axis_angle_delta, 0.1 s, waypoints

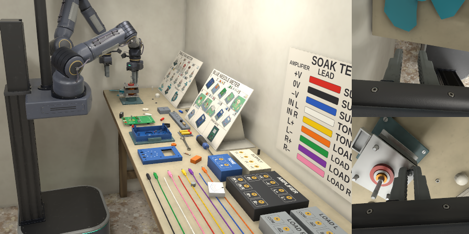R 475 203 116, 0 1 -100, 76 65 0, 9. L 342 381 123, 2 0 -100, 2 -100 0, 23. Base. Camera -75 -1843 646, 35 87 -34, 93 -36 3

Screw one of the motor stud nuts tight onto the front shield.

right position: 0.0 -0.1 0.0; rotation: -0.01 0.00 -1.00 49.9; gripper: 0.0
left position: 0.0 -0.1 0.0; rotation: 0.28 -0.01 -0.96 0.3; gripper: 2.4
base: 0.0 0.0 0.0
